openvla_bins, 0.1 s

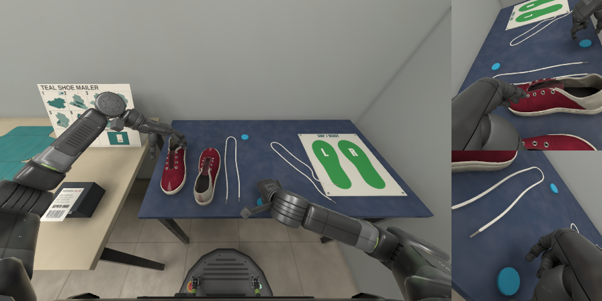R 146 185 576, 14 63 76, -17 -74 65, 38, tips 16 10 124, 15 83 125, 7 43 74, -10 40 66, -21 39 60. L -212 3 565, 11 81 58, -91 32 -28, 96, tips 15 12 123, 21 -106 124, 4 -106 125, -13 -107 122, -28 -104 102. Base. Head 0 46. Camera 603, 0 -66 -75

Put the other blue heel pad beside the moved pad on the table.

128 132 132 128 128 128 101 128 128 128 128 128 128 128 128 128 128 128 128 128 128 128 128 128 128 128 128 128 255 128 128 128 128 128 128 128 128 128 128 128 128 128 128 128 128 128 128 128 128
